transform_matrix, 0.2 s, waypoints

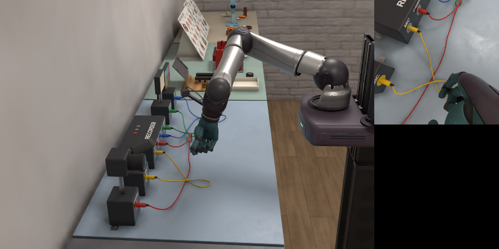R 517 212 136, 35 57 -75, 0 -80 -61, 24, tips 16 19 106, 16 74 108, 7 43 75, -10 40 66, -21 39 60. Base. Camera 363 1521 864, 12 -90 -42, -99 -11 -4
matrix: 0.938 -0.004 0.346 0.517 -0.213 -0.795 0.568 0.212 0.273 -0.606 -0.747 0.136; gripper: 0.024; thumb: 0.016 0.019 0.106; index: 0.016 0.074 0.108; middle: 0.007 0.043 0.075; ring: -0.010 0.040 0.066; little: -0.021 0.039 0.060
base: 0.000 0.000 0.000

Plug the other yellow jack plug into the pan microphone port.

done
